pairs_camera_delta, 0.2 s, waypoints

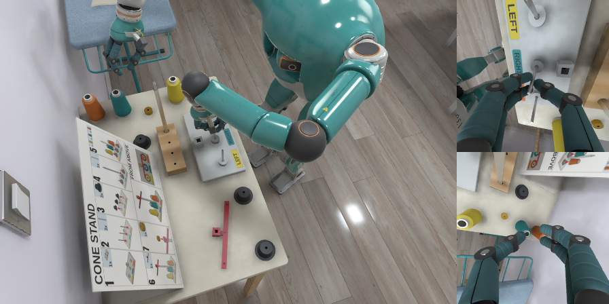R -289 -237 948, -28 68 67, -70 34 -63, 22, tips 0 -20 145, 12 19 146, -12 19 147. L -47 -79 1058, 14 36 92, -96 28 4, 1, tips 0 10 146, 12 -9 148, -12 -7 146. Base. Camera 964, 2 -49 -87

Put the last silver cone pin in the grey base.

R: position x=+0 y=+0 z=+0 grip=+1 thumb thumb_x=+0 thumb_y=+0 thumb_z=+0 index index_x=+0 index_y=+0 index_z=+0 middle middle_x=+0 middle_y=+0 middle_z=+0 | L: position x=+0 y=+0 z=+0 grip=+8 thumb thumb_x=+0 thumb_y=+5 thumb_z=-1 index index_x=+0 index_y=-6 index_z=-1 middle middle_x=+0 middle_y=-6 middle_z=+1 | base forward=+0 left=+0 turn_left=+0.0
